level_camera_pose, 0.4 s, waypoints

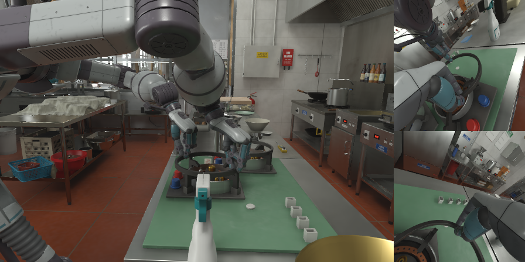R 132 317 862, 1 100 -2, 78 -2 -63, 0, tips 22 47 153, 25 69 154, 9 56 79. L -45 318 1008, 2 100 -2, -79 3 62, 0, tips 21 -45 152, 25 -68 155, 9 -56 79. Camera 466, 0 22 97, 100 -1 0
R533579465501600498578498437000t500500500i500500500m500500500 L489580502502600498421503562000t500500500i500500500m500500500

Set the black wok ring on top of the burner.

R539581485501600499584498446000t503524491i504479491m500499500 L491582517501600498416502553000t503478492i505525489m500501500
